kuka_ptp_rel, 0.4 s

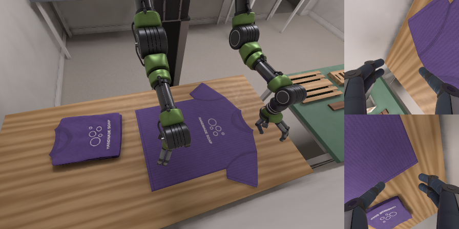R joints 0 47 32 4 -106 29, 684 -249 985, 15 -25 -96, 89 -39 24, 71, tips 0 -44 145, 12 43 146, -12 43 146. L joints 2 35 58 2 -96 27, 741 271 1018, 52 28 -81, -71 -39 -59, 73, tips 0 46 146, 12 -45 147, -12 -45 147. Torso joints 806. Base. Camera 892 -325 1663, -49 22 -84, 29 95 8

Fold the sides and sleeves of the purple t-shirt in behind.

R: PTP_REL {A1 1.01, A2 -2.02, A3 3.20, A4 0.86, A5 5.74, A6 14.80}
R: GRIP(41.0)
R: SET_thumb({thumb_x 0.0, thumb_y 16.9, thumb_z -3.0})
R: SET_index({index_x 0.0, index_y -13.4, index_z -2.0})
R: SET_middle({middle_x 0.0, middle_y -13.4, middle_z -2.0})
L: PTP_REL {A1 0.94, A2 -1.00, A3 0.87, A4 1.43, A5 4.71, A6 14.44}
L: GRIP(47.2)
L: SET_thumb({thumb_x 0.0, thumb_y -11.1, thumb_z -1.9})
L: SET_index({index_x 0.0, index_y 8.9, index_z -1.0})
L: SET_middle({middle_x 0.0, middle_y 8.9, middle_z -1.0})
